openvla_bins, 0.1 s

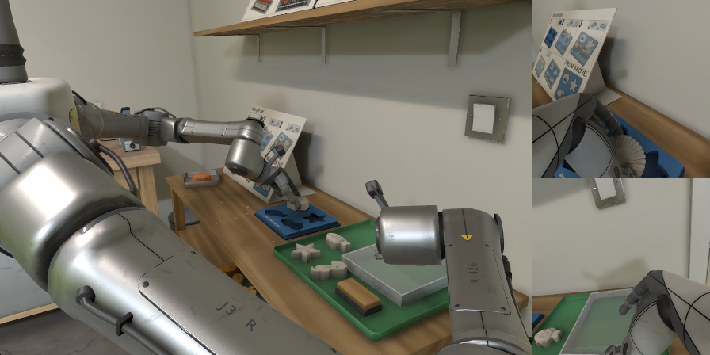R 241 133 727, -21 43 88, 95 -13 29, 31, tips 13 18 134, 16 83 136, 7 47 80, -11 44 72. L 89 61 1113, 64 74 21, -4 31 -95, 31, tips 13 -18 134, 17 -82 135, 7 -49 67, -11 -46 60. Base. Camera 480, -4 -95 -31

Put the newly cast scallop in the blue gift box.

128 128 128 128 128 128 75 128 128 128 128 128 128 128 128 128 128 128 128 128 128 128 128 128 128 40 129 128 128 128 128 128 128 128 128 128 128 128 128 151 123
